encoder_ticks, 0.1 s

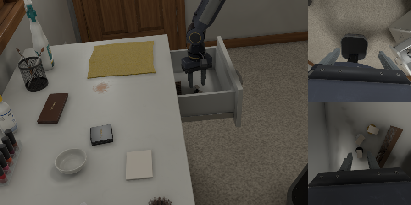R joints 81 62 8 74 -24 27 -118, 183 -657 634, 1 -1 -100, 86 -50 1, 40. L joints -42 36 5 92 -18 68 56, 371 -71 1051, 0 0 -100, 0 -100 0, 110. Torso joints 536. Camera 1157 100 1473, -55 -58 -60, -67 73 -9
2972,2751,2139,2885,1772,2351,700,40,1568,2455,2106,3095,1845,2825,2682,110,536

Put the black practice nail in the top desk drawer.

2978,2654,2153,2954,1779,2383,700,40,1568,2455,2106,3095,1845,2825,2682,110,536
